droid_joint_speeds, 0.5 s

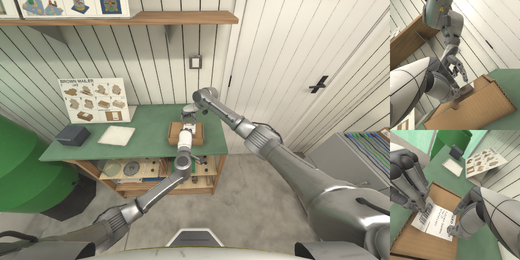R joints 57 13 -41 63 69 -68 -37, 726 39 102, 0 0 -100, 19 98 0, 18, tips 15 26 134, 17 75 135, 7 47 80, -11 44 71. L joints 14 13 -47 89 -69 -49 90, 640 36 99, 77 0 -64, -64 1 -77, 0, tips 17 -43 134, 18 -55 135, 7 -49 68, -11 -47 60. Torso joints 859. Base. Head 0 48. Camera 135 0 696, 67 0 -75, 0 -100 0

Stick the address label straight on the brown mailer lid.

[-0.05, -0.03, -0.02, -0.03, -0.02, 0.06, -0.04, 0.83, 0.000, 0.000, 0.000, 0.000, 0.000, 0.000, 0.000, 0.000, 0.000, 0.000, 0.000, 0.000, 0.00, 0.00, 0.00, -0.01, 0.00, 0.00, 0.01, 1.00, 0.000, 0.000, 0.000, 0.000, 0.000, 0.000, 0.000, 0.000, 0.000, 0.000, 0.000, 0.000, 0.000, 0.000, 0.000, 0.000, 0.00, 0.00]
